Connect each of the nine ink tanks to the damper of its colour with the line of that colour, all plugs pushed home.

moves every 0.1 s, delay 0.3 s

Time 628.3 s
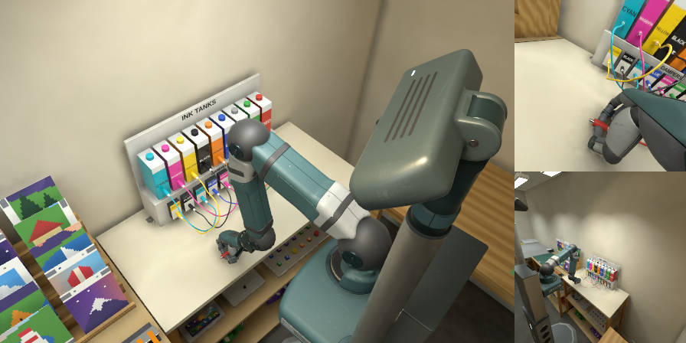C547 R473799434479597486444500583002t518534606i519557608m507544563e494662427

R501501500498506506500
R501500500498504504500
R500500499499502502500
hold
R500500500
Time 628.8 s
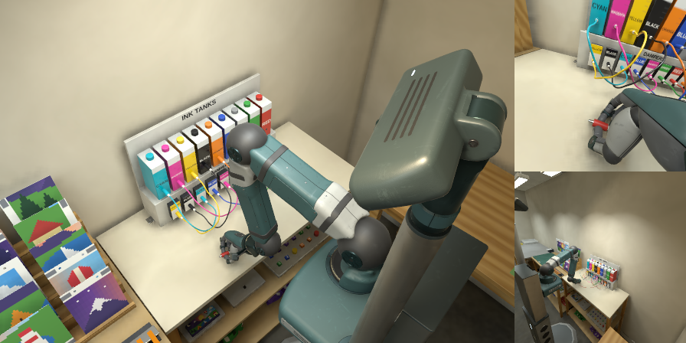C547 R473799434459590484463500593002t518534606i519557608m507544563e493667429

hold
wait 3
Rt500507497i501491495m500501500
Rt501511495i502488493
R500498500t501511494
R500495500t501513494i502488493
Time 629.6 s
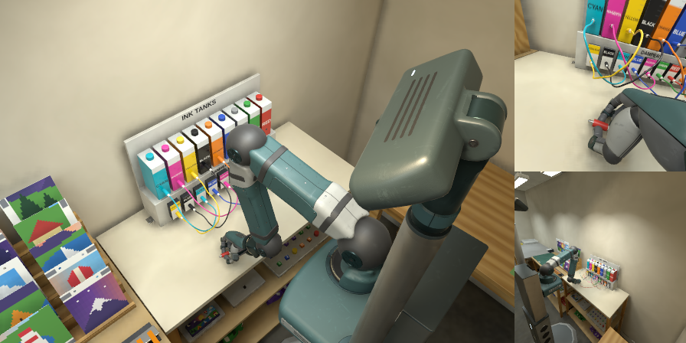C547 R473799434458589484465500594002t518534606i519557608m507544563e493667429

R500492500
R500489500
R500486500
R500485500
R500485500
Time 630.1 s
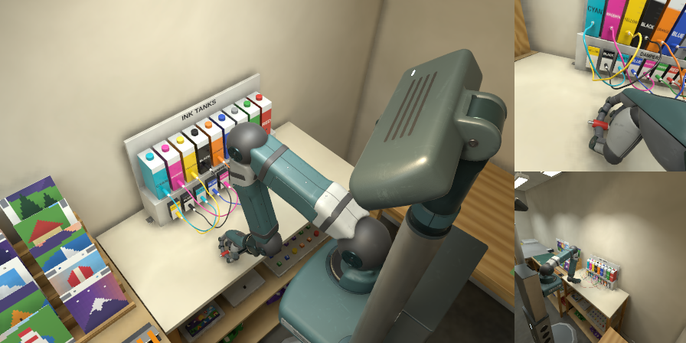C547 R473797434458589484465500594001t516534606i522555607m507545563e493665428

R500488500t504512494i498488493m500500499
R500494500
R500498500
hold
hold
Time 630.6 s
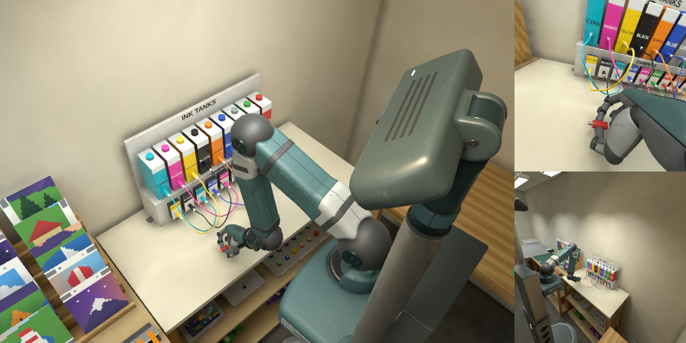C547 R473789434458589484465500594000t516535606i522555607m507545563e496657426

hold
hold
Rt503513493
hold
hold
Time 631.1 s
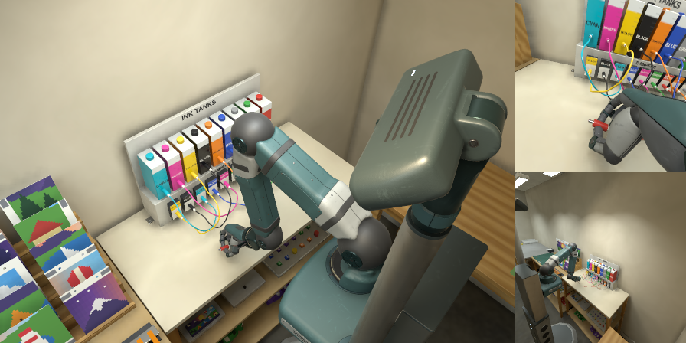C547 R473789434458589484465500594001t517534606i519556608m507545562e496657426

hold
hold
hold
R504497504499503500500
R509494509498506500500
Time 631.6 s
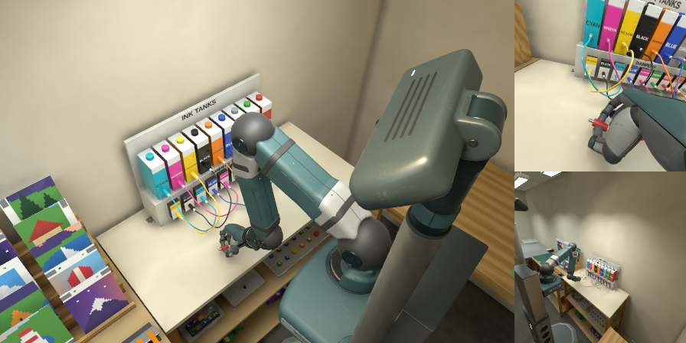C547 R473789434458589484465500594001t518534606i519556608m507545562e496657426

R513491514496508500500
R516489517496510499500
R519487520495512499500
R521485523494513500500
R521483525494514500500
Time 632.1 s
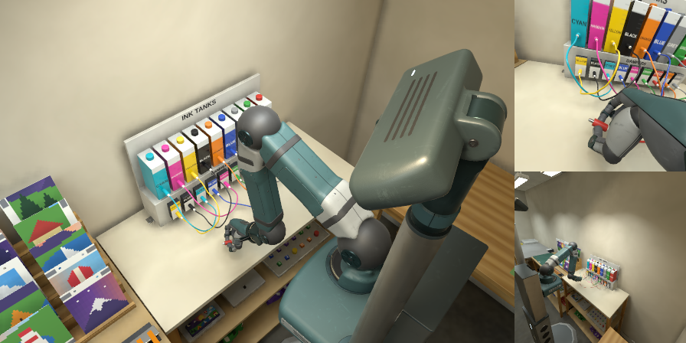C547 R476786438456589484472503596001t519534606i519556608m507545562e500653428

R522482526494514500500
R523481527494514500500
R523479528494514500500
R523477528494514500500
R523476529494515500500
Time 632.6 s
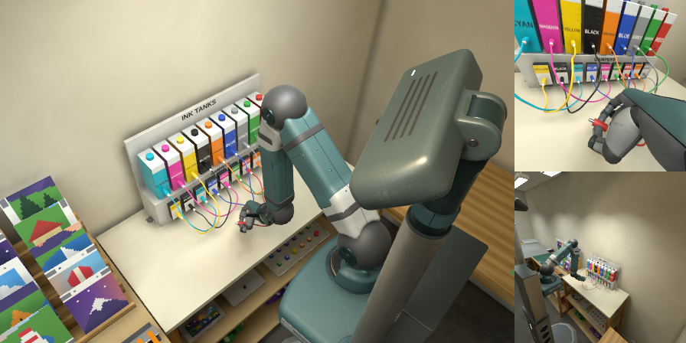C547 R488777451452587486499515599001t519534606i519556608m507545562e513642431

R523476530494515500500
R523477531494515500500
R522480531494515501500
R523483532494515501500t502512495
R523487534494514501500
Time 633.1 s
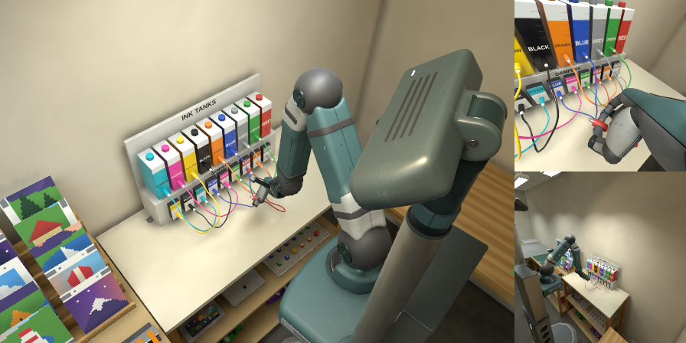C547 R498765465449585490524525594001t519534606i519556608m507545562e529628427

R523491535494514501500
R523495537494514501500
R524497539494514501500
R524498541494514501500
R524498543494514501500
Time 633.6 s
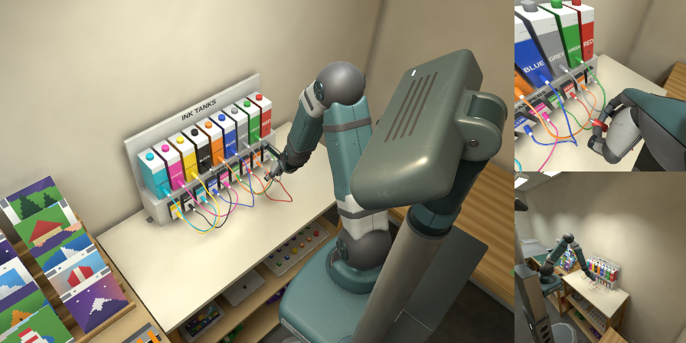C547 R511757485444583495550538578002t519534607i519556608m507545562e540624426

R523498545494514502500
R520499547495513502500
R512500546495511501500
R503502544495508501500
R496507536497505501500
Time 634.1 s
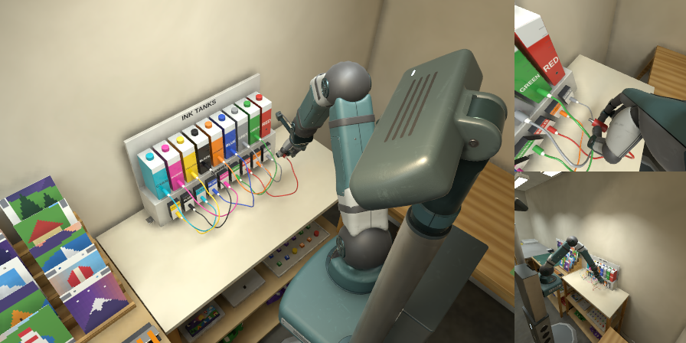C547 R522755508441581501567548557002t519534607i519555608m507545562e545629434

R492512527
R491511519500500500500
R492509512
R495505506500500500500
hold
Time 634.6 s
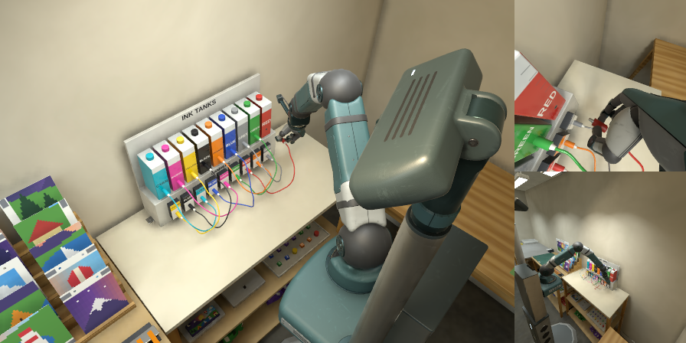C547 R522759528440580501571552547002t519534607i519555608m507545562e545642446

hold
hold
hold
hold
hold
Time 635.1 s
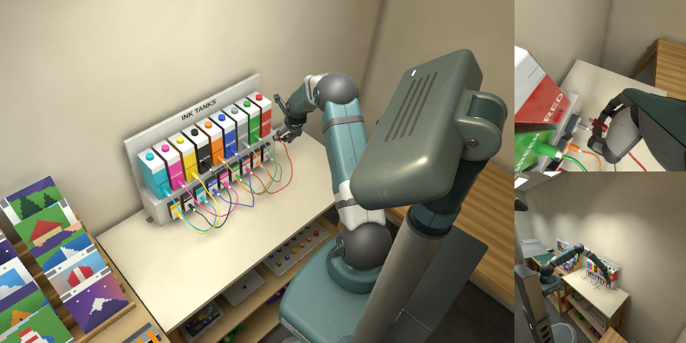C547 R520761530440580501571553547002t519534607i519555608m507545562e544646448

hold
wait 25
R498500503500495498500
R495500507500490497500
R494500508500489497500
R494500508500490497500
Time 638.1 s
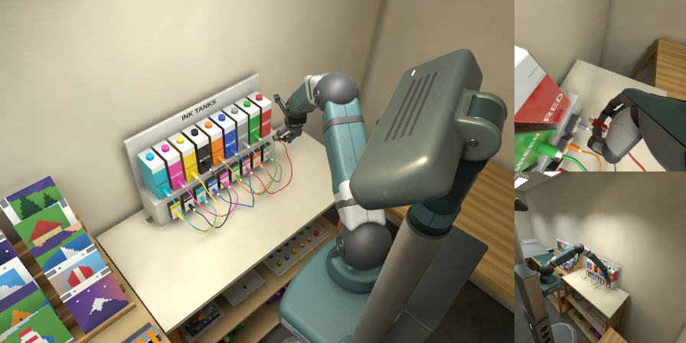C547 R520761530440580500571552548002t519534607i519555608m507545562e544646448

R492501511499494498500
R489501514
R488501513500500500500t500513494i502488492
R490500510
R493500507
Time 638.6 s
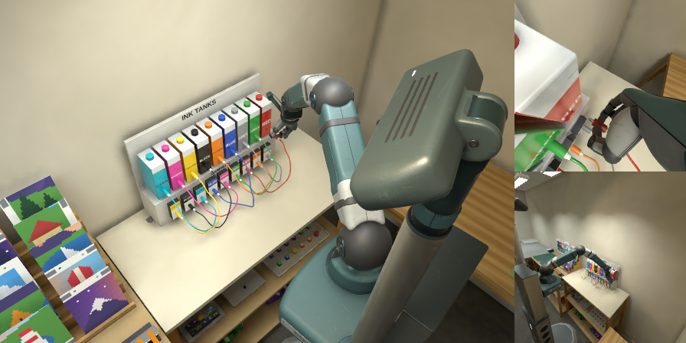C547 R517761534445583491565550558002t519534607i519555608m507545562e542650451

R495500506500500500500
R497499504
R498498502
R499497501
R499496501
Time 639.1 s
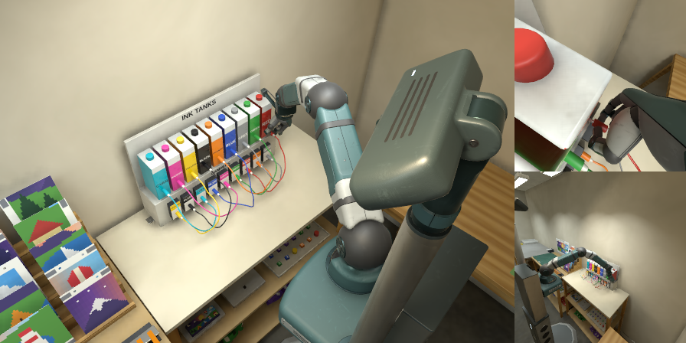C547 R512761539444582490564550558002t518534607i519555608m507545562e540655453

R499496501
R499496501
hold
hold
hold
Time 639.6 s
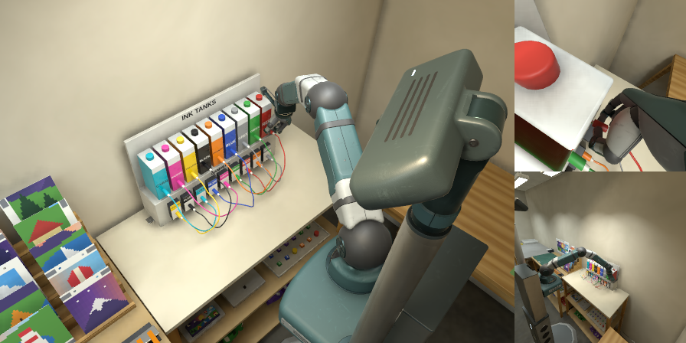C547 R512760540444582490564550558001t517534607i519556608m507545562e540655453

Rt504520488i504482487m500500501
R499500501t504526482i505477481
R498501501t505526482
R498501501501500500500t505526482i506476481
R498501502502502501500t505526483
R497501504503504502500
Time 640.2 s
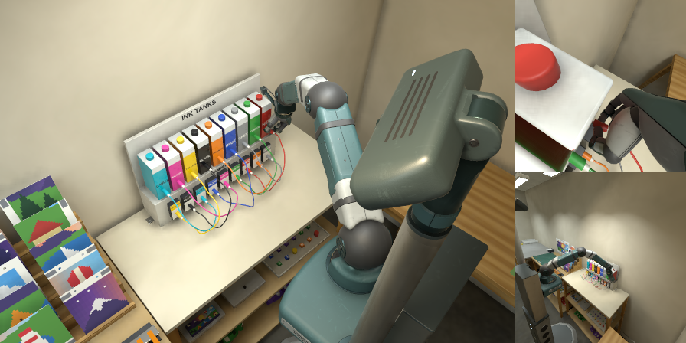C547 R512760540444582490564551558000t518535606i519555607m507545563e540655453

R496500503503505502500
R496500502503505502500
R496499503503504502500
R496499504503504502500
hold
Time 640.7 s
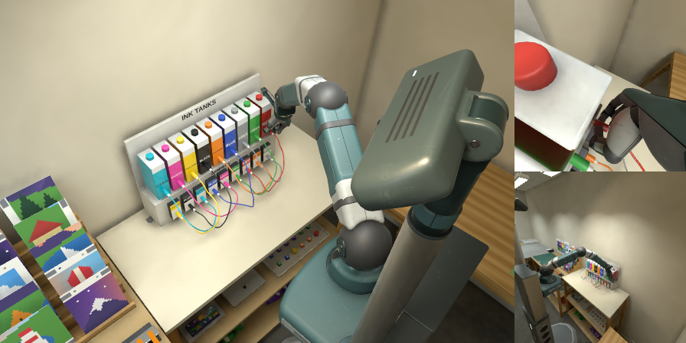C547 R511761541442581495566550556000t517535606i519556607m507545563e540655453

hold
R498500502500500500500t504520488i504480486
R499501501t501507497i501492497
R500501501t500499500i500501500
R500501500t500497500i500503500
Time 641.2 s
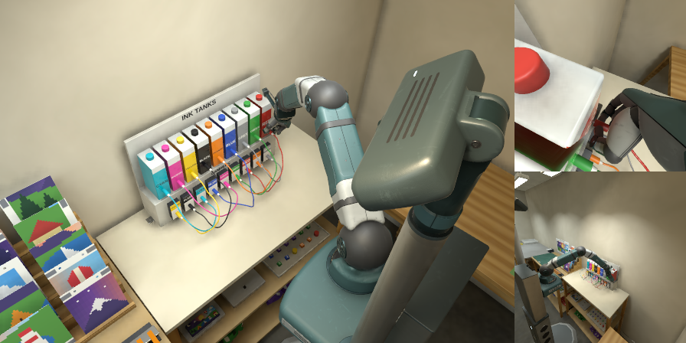C547 R510761541439580502568550554000t517536606i519556607m507545563e540653452

R504501496501499499500t500496500i500503499
R509502492502498499500t500496501
R512502489502498499500t500498500i500501500
R511501489502498499500
R506500494t500501499i499502500m500500502
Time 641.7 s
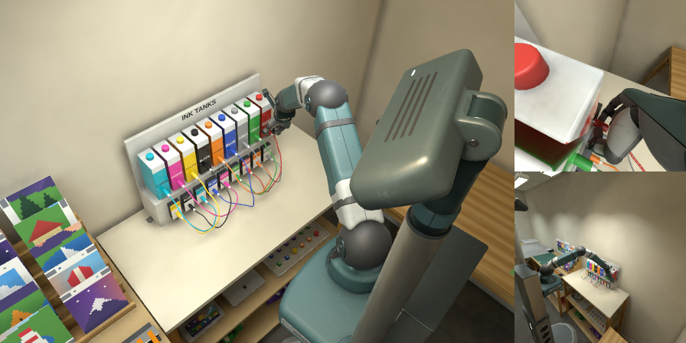C547 R511761540440580502567550555005t517532606i518559608m507545563e540653452

Ri499502500m500499505
Rt501501500m500500506
Ri500501500m500500506
R500500499t501505500i501495500m499499507
hold
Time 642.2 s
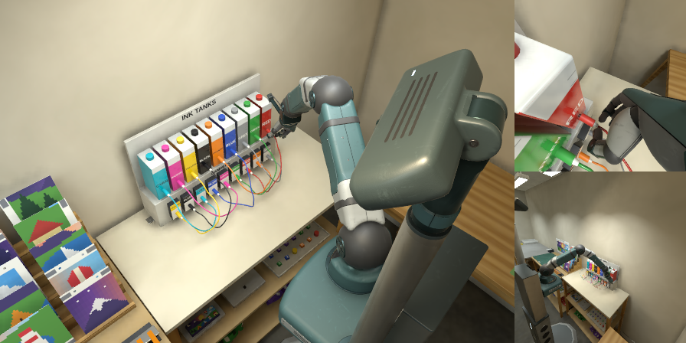C547 R515761536440580503567547558007t517531606i518561607m507545565e542649450

R500500500
Ri500495500
Rt500502500i500495500
Rt500497500i500495500
Ri501495499
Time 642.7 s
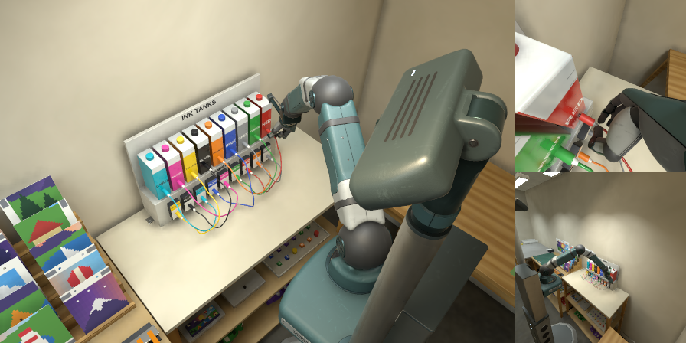C547 R515761536440580503567547558000t518535606i519557608m506543574e542649450

Ri501495499
Ri501495499
Rt500501500i500499500
Rt500505498i500497498m500501498
Rt500507498i500496497m501500497
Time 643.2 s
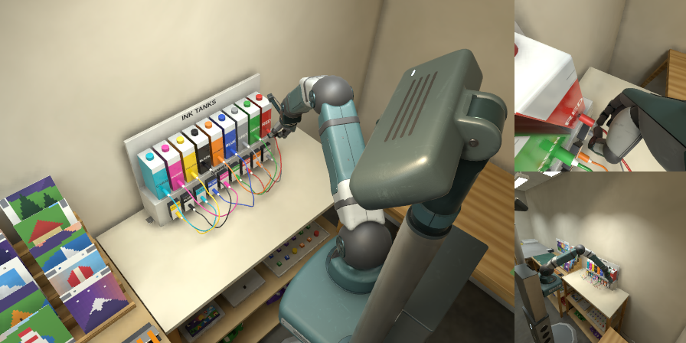C547 R515762536440580503567547558000t518533606i519551608m506543574e542649450

Rt500505499i500497498
Rt500505498i501496497m500500497
Rm500500497
Ri501495497m500500497
Rt501505498m500500497
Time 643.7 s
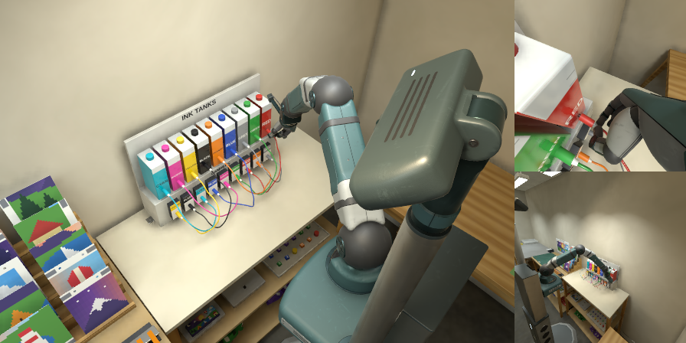C547 R515761536440580503567547558000t518535606i519550608m507543572e542649450

Rm500500497
Rm500500497
Rt501507497i502494496m500500497
R500498501t501509496i502492495
R499496502i501491494m500501498
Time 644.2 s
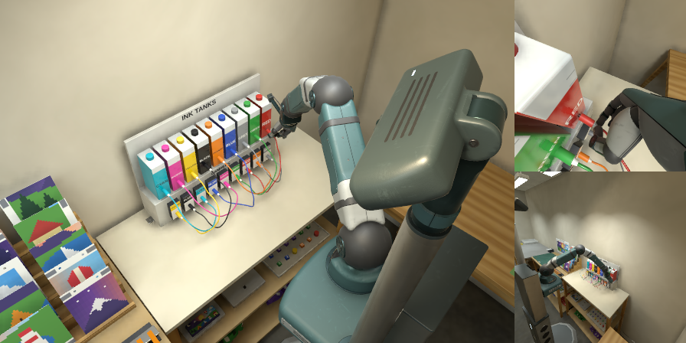C547 R515761536440580503567547558000t518535606i519550608m507543567e542649450

R497495504t501510495m500501499
R496497505t502510495i502490492m500501500
R495498507i503489492m500500501
R494499509500500500500t503511495
R493499509t504512494i503488491
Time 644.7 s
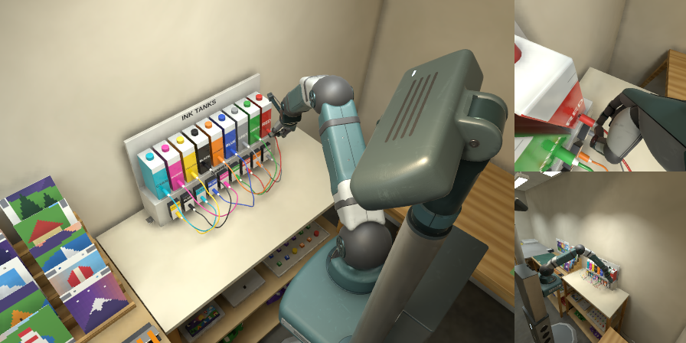C547 R515761536440580502567548557000t516536606i519550608m507544564e542649450

R492499508
R492498509
R491498511t504513493i503486490
R491498510
R490498510
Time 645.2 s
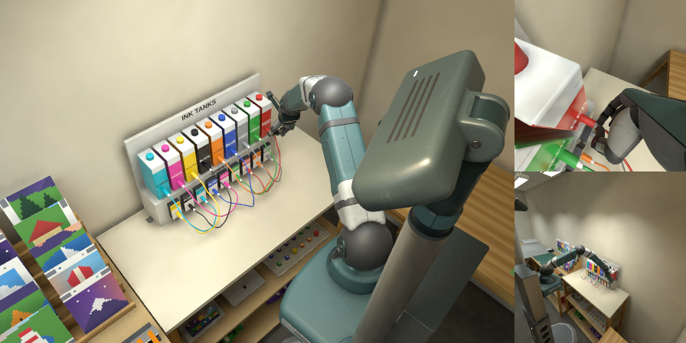C547 R514760538440580502567548557000t515537605i519551608m507544565e541650450

Rt505514493i503485489m500501499
R490498510501499500500
R491498509
R496499504t504509496i502491493m500499502
R501500499t504498500i500504498m500497505
R502500499t503490502i498514499m500497507
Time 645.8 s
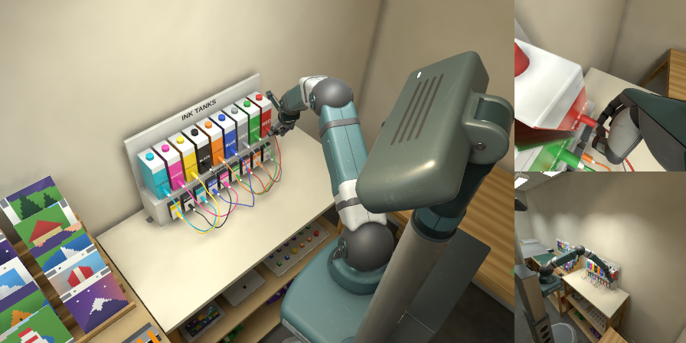C547 R514760538440580502567549557000t514537605i519552608m507545564e541651451

Rt503488503i498515500m500500508
Rt501489503i498513501
R503500500500500500500t500496500i499505501
R505495500500501500500i500501500
R507488499t500501499i500499500
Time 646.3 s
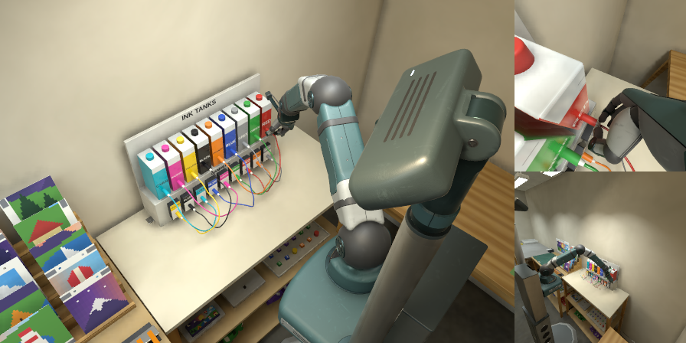C547 R513760537440580502566548558008t517530606i518563607m507542571e541649450

R508484497500501500500
R509481495500501500500
R509479492500501500500
R510477489500502500500
R510477486
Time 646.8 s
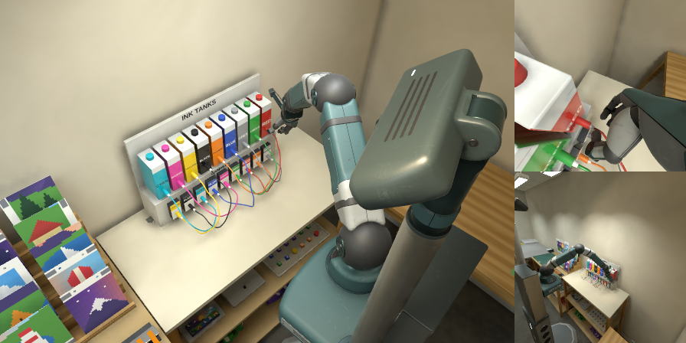C547 R517756537440580503567548557014t517527607i517568608m507544574e543646448

R510478485499501500500
R509479485499501500500
R508481486
R507484488500501500500
R506487490
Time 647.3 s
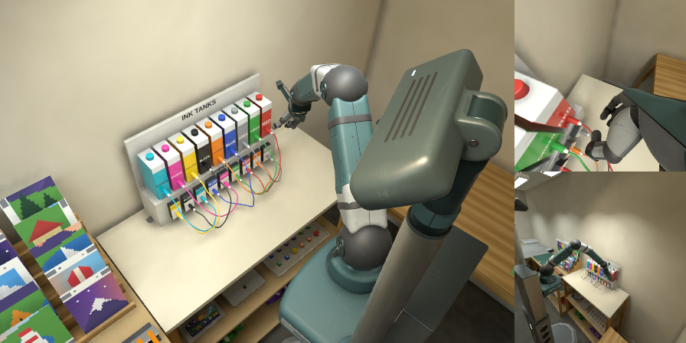C547 R522745532440580505569547555014t517527606i517567608m507544574e546635440

R503492493
R501495496
hold
R500499500
hold
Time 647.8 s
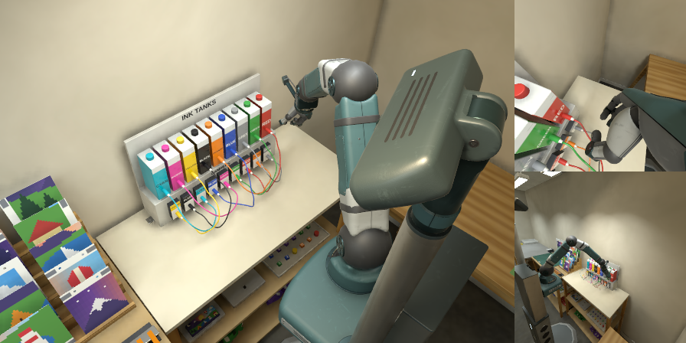C547 R526736525441580506570547554014t517527606i517567608m507544574e548628433

hold
hold
hold
hold
hold
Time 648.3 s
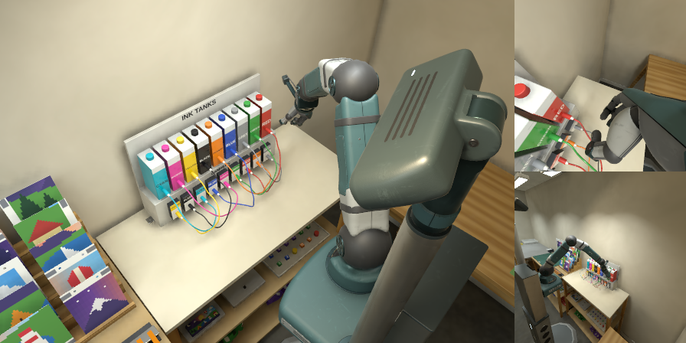C547 R526735524441580506570548554014t517527606i517567608m507544574e548628433

hold
hold
hold
hold
hold
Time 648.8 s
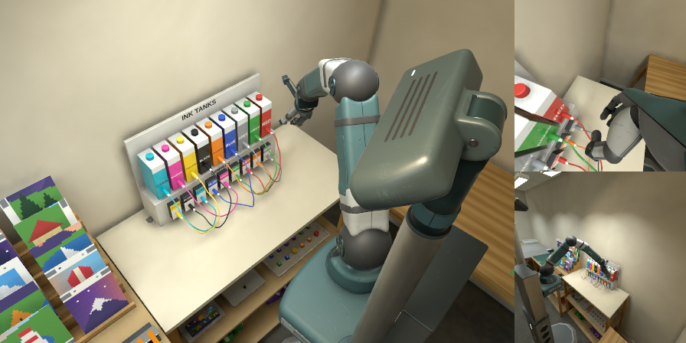C547 R526735524441580506570548554014t517527606i517567608m507544574e548628433

done
